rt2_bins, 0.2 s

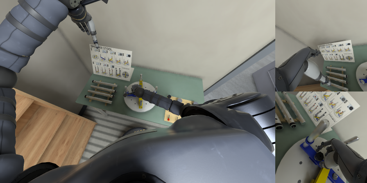R 479 -130 72, 0 0 -100, 100 -10 0, 13, tips -1 26 124, 32 64 126, 7 44 70, -10 41 63, -22 40 57. L 603 24 539, 0 0 -100, -100 0 0, 96, tips 15 12 123, 21 -106 124, 4 -106 125, -13 -107 122, -28 -104 102. Base. Head -20 62. Camera 111 -22 819, 44 -16 -88, -34 -94 0

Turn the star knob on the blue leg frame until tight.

0 128 128 128 128 128 128 255 136 137 127 122 119 125 128 128 128 128 128 128 128 128 128 128 128 128 128 128 128 0 128 128 128 128 128 128 128 128 128 128 128 128 128 128 128 128 128 128 128 128
